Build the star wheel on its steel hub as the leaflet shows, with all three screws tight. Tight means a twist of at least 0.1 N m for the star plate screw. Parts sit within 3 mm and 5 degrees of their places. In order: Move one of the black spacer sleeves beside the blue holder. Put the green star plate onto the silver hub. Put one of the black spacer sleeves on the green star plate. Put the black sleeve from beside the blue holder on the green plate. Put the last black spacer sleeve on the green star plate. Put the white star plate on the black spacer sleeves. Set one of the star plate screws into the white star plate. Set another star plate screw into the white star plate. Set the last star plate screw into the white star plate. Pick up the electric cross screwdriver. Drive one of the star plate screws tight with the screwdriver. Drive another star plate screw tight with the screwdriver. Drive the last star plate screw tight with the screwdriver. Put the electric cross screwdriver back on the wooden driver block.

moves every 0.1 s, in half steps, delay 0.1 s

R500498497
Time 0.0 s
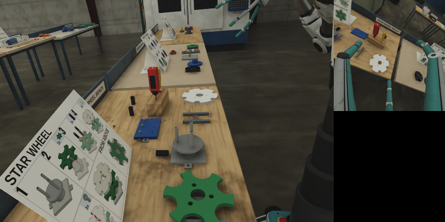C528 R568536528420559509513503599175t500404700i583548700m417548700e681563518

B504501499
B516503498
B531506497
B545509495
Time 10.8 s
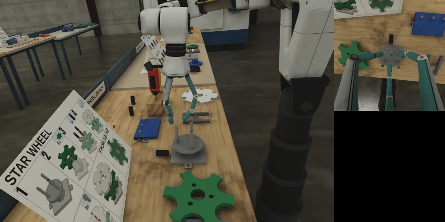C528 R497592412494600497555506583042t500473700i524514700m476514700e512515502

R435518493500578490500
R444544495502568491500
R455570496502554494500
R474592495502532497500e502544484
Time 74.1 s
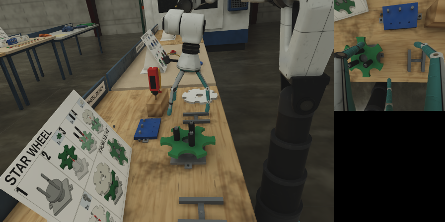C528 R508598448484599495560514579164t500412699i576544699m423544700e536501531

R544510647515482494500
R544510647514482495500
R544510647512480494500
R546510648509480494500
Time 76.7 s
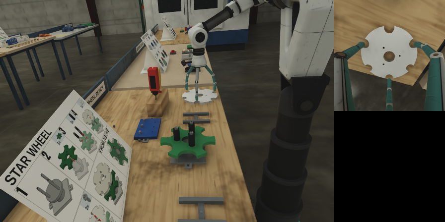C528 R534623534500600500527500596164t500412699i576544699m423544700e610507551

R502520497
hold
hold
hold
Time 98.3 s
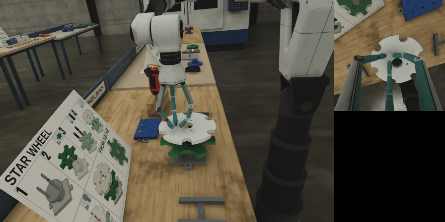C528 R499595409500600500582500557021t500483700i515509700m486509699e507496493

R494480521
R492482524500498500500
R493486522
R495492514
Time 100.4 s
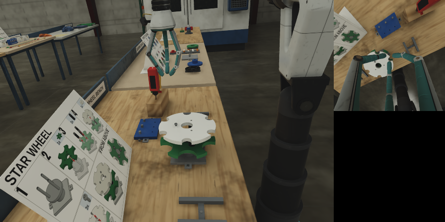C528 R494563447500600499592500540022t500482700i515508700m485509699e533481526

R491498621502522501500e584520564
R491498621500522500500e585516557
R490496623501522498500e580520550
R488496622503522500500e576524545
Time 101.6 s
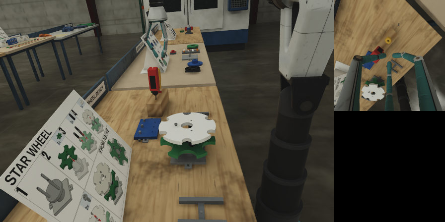C528 R487562514499600500600501500022t500482700i515508700m485509699e570491548

R490520623501522498500
R490548616502522501500e514516505
R491576601502518501500
R494608574502514501500
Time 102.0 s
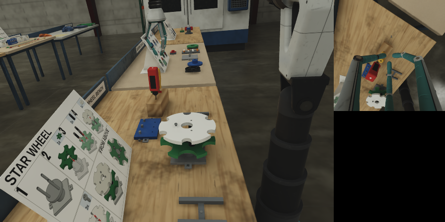C528 R485566536500600499599500486022t500482700i515508700m485509699e573493549

R496632545
R497648520502504501500
R501650506
R501642498e472538494
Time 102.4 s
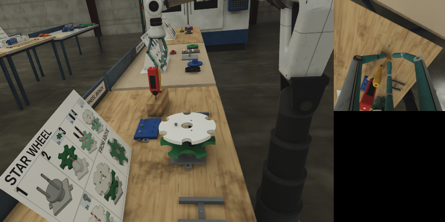C528 R484588546500600500598500480022t500482700i515508700m485509699e572499549

R502630497
R502608497
R502584497
R502548497
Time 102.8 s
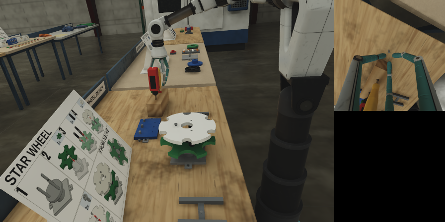C528 R484612547500600500598500480022t500482700i515508700m485509699e567506548

R501520496
hold
hold
hold
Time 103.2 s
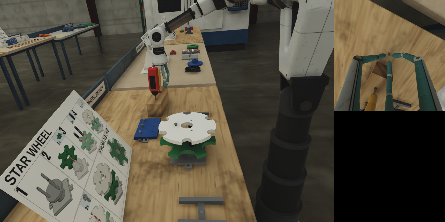C528 R484619547500600500598500480022t500482700i515508700m485509699e565508547

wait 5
R504494498
hold
R502496497
hold
hold
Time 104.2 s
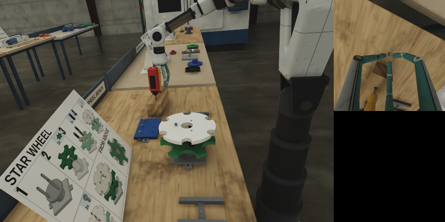C528 R484619547500600500598500480022t500482700i515508700m485509699e566508548

R501520496501488498500
R501540496501480498500
R501548496501480498500
R500538497
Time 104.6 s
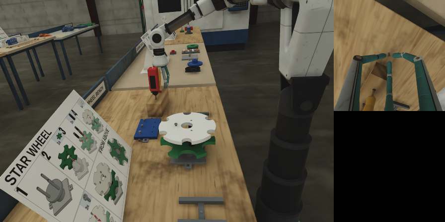C528 R484622546500600500599500486022t500482700i515508700m485509699e564509547

R501520498
R502508497
Rm499500500
hold
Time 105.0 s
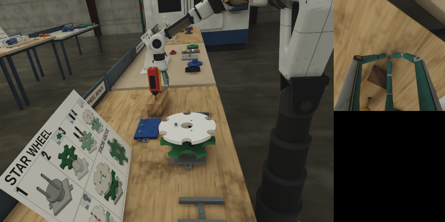C528 R484627547500600500600500490022t500482700i515508700m486509699e562512546

hold
hold
hold
Rt500501500i499500500
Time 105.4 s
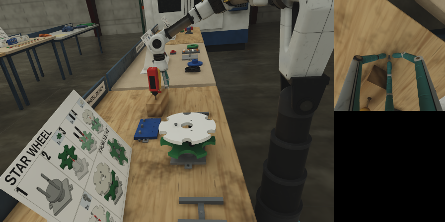C528 R484627546500600501600500490022t500483700i515509700m485509699e562512546

Rt500505500i495498500m504498500
hold
Rt500505500i495497500m504498500
Rt500505500i496497500m504497500
Rt500505500i496497500m504497500
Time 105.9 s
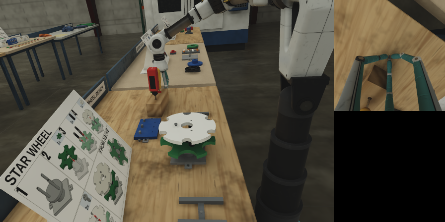C528 R483627546500600501600500490012t500488700i511506700m489506699e562512546

Rt500505500i496497500m504498500
Rt500505500i496497500m504498500
R504500498500500500500t500502499i497498499m503498499
Rt500506497i492496496m508495496
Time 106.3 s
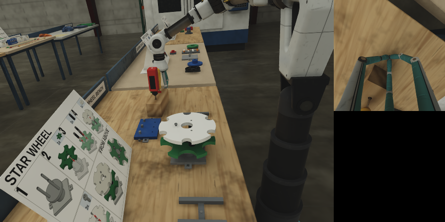C528 R483627546500600501600500490005t500492700i508504700m492505700e562512546

Rt500507497i491495496m509494496
Rm509495496
Rt500506498i492496497
hold
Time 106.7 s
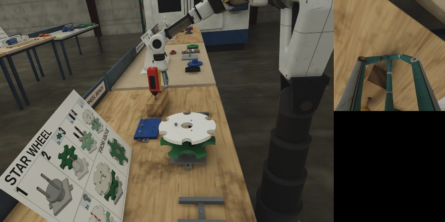C528 R483627546500600500600500490003t500493699i507504699m493504699e562512546

Rm508495497
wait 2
R504492498
R504480498
R501456498
R502430497
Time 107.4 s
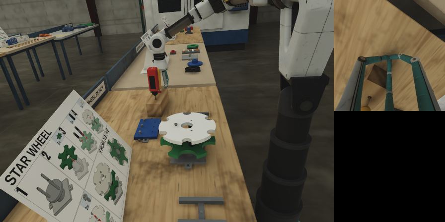C528 R484626546500600500600500490003t500493699i507504699m493504699e563511546

R502404497
R502386497e527460511
R501374498e523458510
R501370496
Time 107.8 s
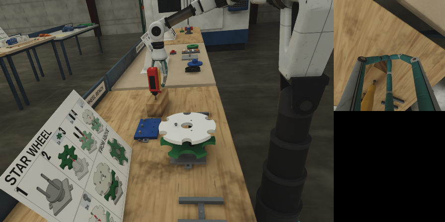C528 R484610546500600500600500490003t500493699i507504699m493504699e567506548

R502368494
R504370491i492497497
R507372480
R511378463
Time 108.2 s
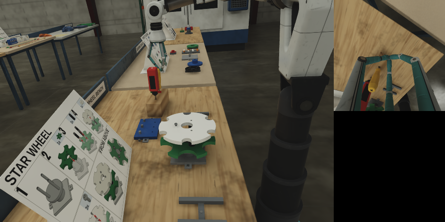C528 R484587546500600500600500490003t500493699i507504699m492504699e572499549

R514392438501498498500
R520410415e510474500
R526438397e506478499
R528460383498498499500
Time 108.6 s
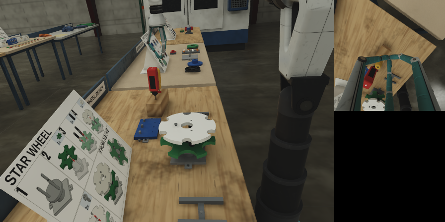C528 R486569535500600501600500491003t500493699i507504699m492504699e574495550

R530480377498496499500
R531490373
R531496373
R530498372498498499500
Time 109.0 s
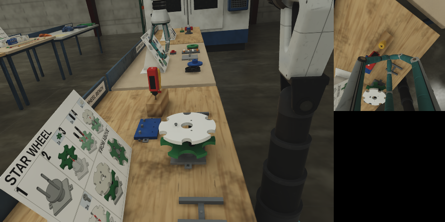C528 R491565514500600501600500493003t500493699i507504699m492504699e573492549

R530498372e464488488
R530500372498496499500e461480485
R531498373e455480481
R531498373
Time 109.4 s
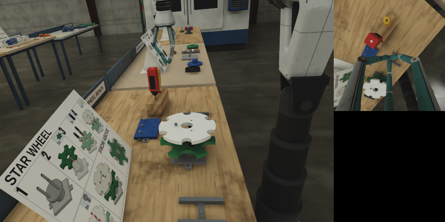C528 R496566492500600501600500494003t500493699i507504699m492504699e566490547

R531498373500498500500
R530498375
R531498373498496499500
R531498373e425480453
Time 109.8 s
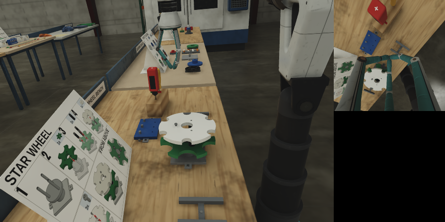C528 R501566470500600501600500495003t500493699i507504699m492504699e554486541

R531500373e421478445
R530498372499498502500e418476435
R530502372e417482427
R531504370500496500500e416482419
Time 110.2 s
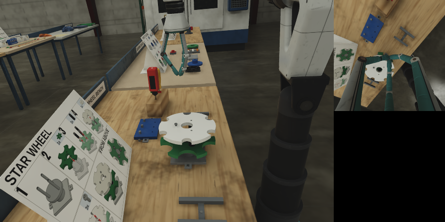C528 R506566447500600501600500497003t500493699i507504699m492504699e538481530

R532516371
R532530371
R528562391497498500500
R519598422497498500500
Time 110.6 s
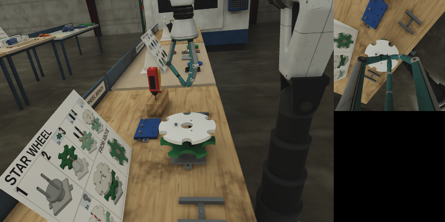C528 R511570425500600501600500499003t500493699i507504699m492504699e522479512

R511616458
R506612485e476562479
R504590495
R503568500
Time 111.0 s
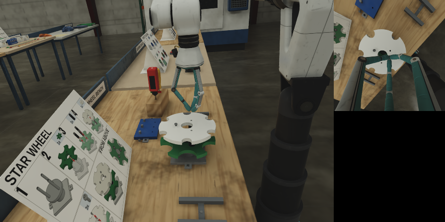C528 R513589418501600501600499499003t500493699i507504699m492504699e513489502

R501542498
R501520498
hold
R502500497
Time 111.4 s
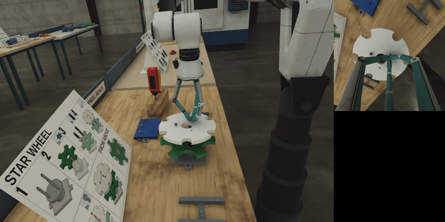C528 R513596418500600500600500499003t500493699i507504699m492504699e511494501

hold
hold
Rt500505498i492498497m509494496
hold
hold
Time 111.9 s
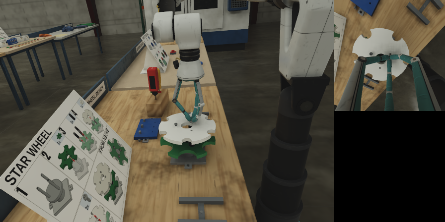C528 R513596418500600500600500499003t500493699i507504699m492504699e511494501

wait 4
R502502501
R502504504
R505504504
R504502501
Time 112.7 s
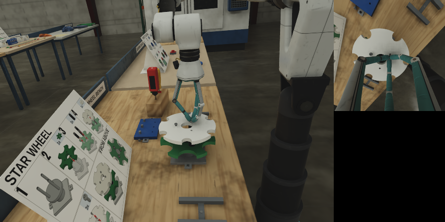C528 R513597418500600500600500499003t500493699i506505699m492504699e511494501

hold
hold
hold
Rt500502499i497498499m505498498
Rt500501500i500500501m500500501
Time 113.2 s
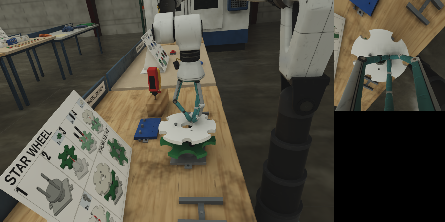C528 R513597419500600500600500499003t500493699i506505699m492504699e512494501

Rt500499500i501501500m499500500
Rt500498500i501501500m499500500
Rt500498499i502501499m498501499
Rt500497500i502502500m498501500
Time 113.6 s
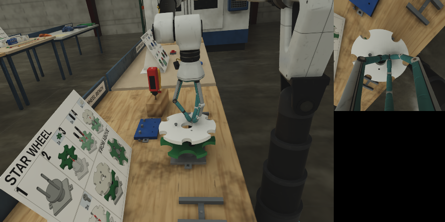C528 R513597419500600500600500499007t500491699i508505699m491505700e512494501

Rt500494500i505503500m495503500
hold
hold
Rt500499501i502500500
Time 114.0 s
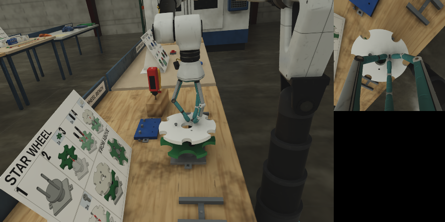C528 R513597419500600500600500499017t500485699i512508699m487507699e512494501

Rt500499501
hold
hold
R498498503
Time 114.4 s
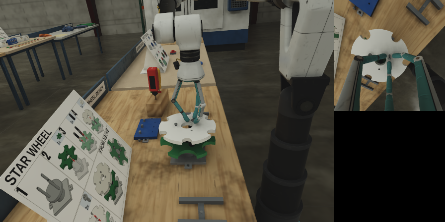C528 R513597419500600500600500499020t500484700i514508699m486508699e512494501

R494498508
R496498509
R498498506
R499496502
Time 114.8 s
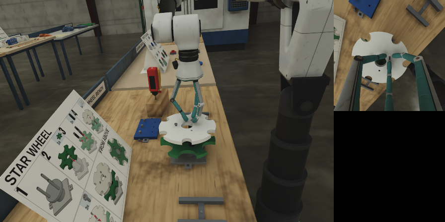C528 R512597420500600500600500499020t500484700i514508699m486508699e512494503

R499494502
R499494502
R499492502
R499492502
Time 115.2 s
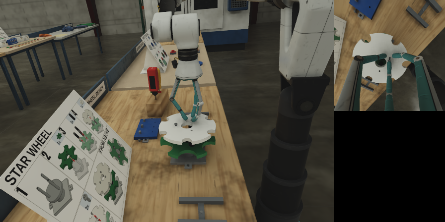C528 R512597421500600500600500499020t500484700i514508699m485508699e513494504

R499492502
R499494502
R500494503
R499496502
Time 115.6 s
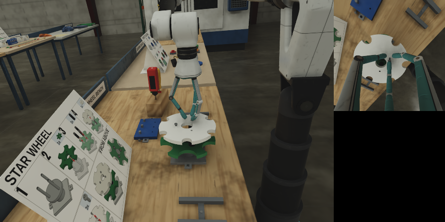C528 R511596422500600500600500499020t500484700i514508699m485508699e513494504

R499496502
R499498502
R499500502
R500502503
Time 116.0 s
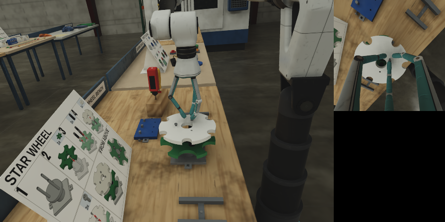C528 R511595422500600500600500499020t500484700i514508699m485508699e514493505

R499500504
R498500506
R498500506m502500500
R498500506
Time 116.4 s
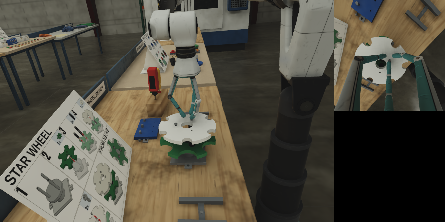C528 R510596423500600500600500499021t500484700i514508699m484508699e514493506

R498498503
R500492500m503501500
R504486495m503501500
R507482490m502501500
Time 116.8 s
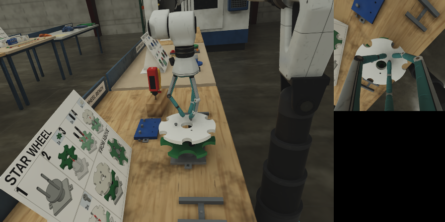C528 R510595424500600500600500499020t500484700i514508699m486508700e515493507

R508480486m499500500
R508484486
R507486488
R506492492
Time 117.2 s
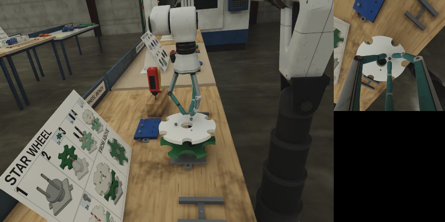C528 R511592422500600500600500499020t500484700i514508699m486508700e515492506

hold
R504498495
hold
hold
hold
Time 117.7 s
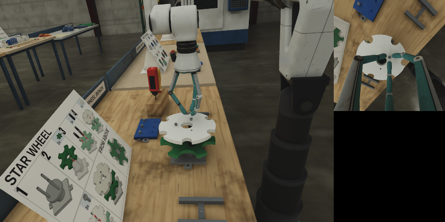C528 R511592422500600500600500499020t500484700i514508699m486508700e514491505

R479484504498506506500t500504500i498499500m502498500
R455474513496516515500t500506500i496498500m504497500e521478529
R419476524492526524500t500506500i496498500m504497500e529478537
R396490531489534527500i496498500m504498500e532490544
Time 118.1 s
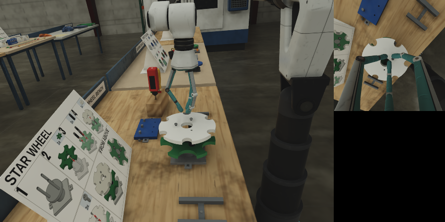C528 R506589423495600499600505494012t500489700i512507699m489506700e516490507

R379500536490540523500t500505498i494497498m506497498e527504541
R371508538492542517500t500500499i499499500m502499500
R373528534495540504500t500499500i500500501
R381552530498536493500
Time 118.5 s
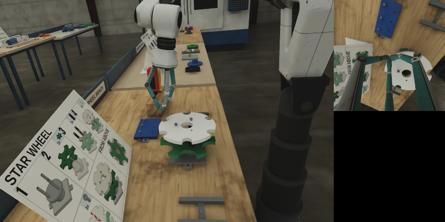C528 R484589430482598496594516470004t500492699i508504699m493504699e520489513

R394580527501532483500
R407596523503528477500
R428602516503522477500
R447596510503516482500
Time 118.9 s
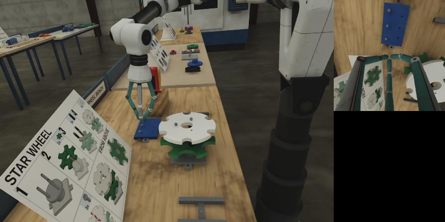C528 R466604435493600499588505452006t500491699i508505700m492504699e515500508

R471584505503510490500e481552463
R486568502
R498540499
R501518498
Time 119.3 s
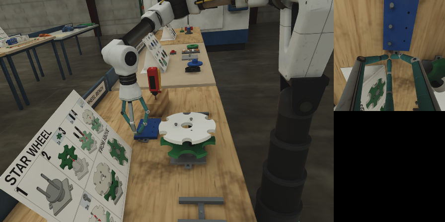C528 R461618436501600500585500447006t500491699i508505700m492504699e511510501

hold
hold
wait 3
R503510500500498500500
R503522502
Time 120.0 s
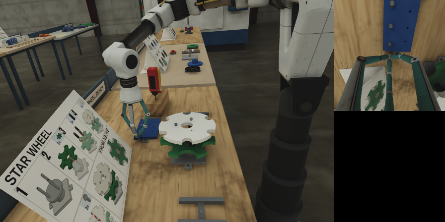C528 R460620436500600500585500447006t500491699i508505700m492504699e511511500

R505528504
R503524502500498500500
R503516500
R502510497
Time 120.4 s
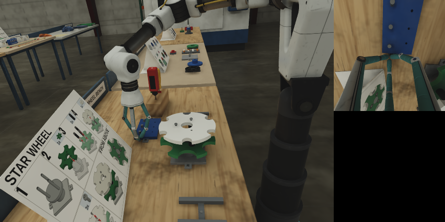C528 R461624437500600500586500448006t500491699i508505700m492504699e511514500

hold
R502502497
R501500496
R500498493
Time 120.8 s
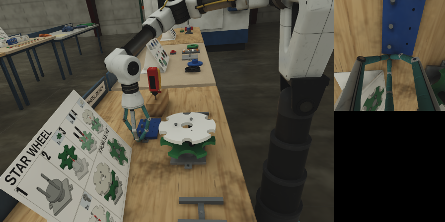C528 R461626437500600500586500449006t500491699i508505700m492504699e511515500

R500498487
R499498482
R499498479
R500498477i500500499
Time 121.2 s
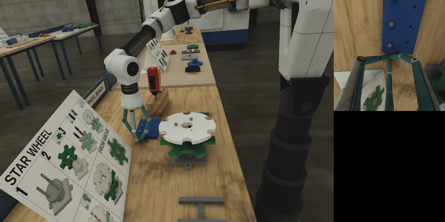C528 R461626436500600500586500449006t500490699i508505700m492504699e510515499

R500498477i500499499
R499498474
R498498476
R499498479
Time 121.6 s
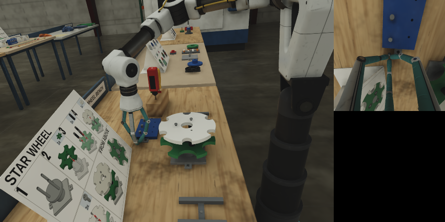C528 R460626432500600500586500449006t500490699i508504699m492504699e509515496

hold
hold
hold
R502488497t500497500i503502500m497502500
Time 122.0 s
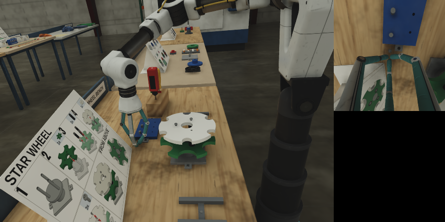C528 R460626430500600500586500449006t500490699i508504699m492504699e508516494

R502480497500502500500t500492500i507504500m493504500
R503476500500512500500
R504480505500526500500
R504488508500546500500
